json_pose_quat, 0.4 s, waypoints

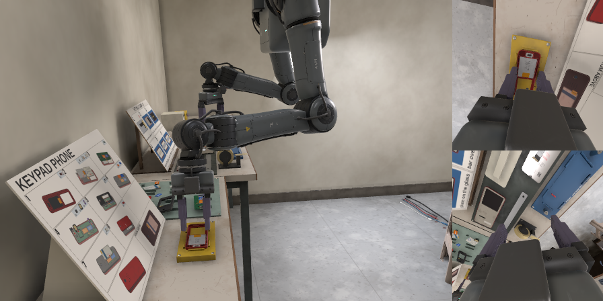R 284 -241 975, 0 0 -100, -71 -71 0, 94. L 328 498 852, 0 22 -98, 100 0 0, 43. Base. Camera 265 1272 1213, -2 -97 -24, -100 3 -5
{"right": {"position": [0.284, -0.241, 0.975], "rotation": [0.001, 0.924, -0.383, 0.001], "gripper": 0.094}, "left": {"position": [0.328, 0.498, 0.852], "rotation": [0.076, -0.704, -0.702, -0.077], "gripper": 0.043}, "base": [0.000, 0.000, 0.000]}

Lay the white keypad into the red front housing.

{"right": {"position": [0.284, -0.242, 0.975]}, "left": {"position": [0.355, 0.362, 0.859], "rotation": [0.008, -0.755, -0.655, -0.010], "gripper": 0.058}}
